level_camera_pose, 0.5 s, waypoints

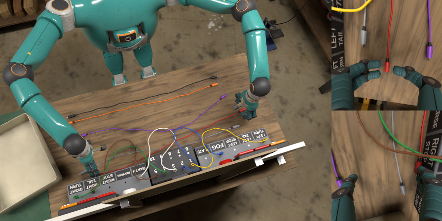R -297 1085 189, 0 100 -3, 30 -2 -95, 126, tips 0 -75 145, 12 74 147, -12 74 147. L 359 1078 410, 0 100 0, -43 0 90, 22, tips 0 20 130, 12 -19 131, -12 -19 131. Base. Camera 1110, 1 94 35, 100 -1 0
R426771297500600497530498405126t500500500i500500500m500500500 L590769352500600500457500590022t500500500i500500500m500500500 B500500500

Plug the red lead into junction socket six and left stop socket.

R424772303500600498530498405126t500501500i500499501 L590770352
